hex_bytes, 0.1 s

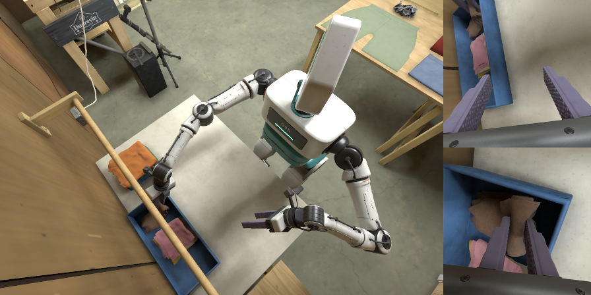R -338 1079 211, -28 91 -29, 64 41 65, 23. L 85 947 119, -70 71 5, 65 60 47, 79. Base. Camera 1152, -3 91 42, 100 4 0

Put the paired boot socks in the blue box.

800800800800800800C4780080080080080080062A800800800
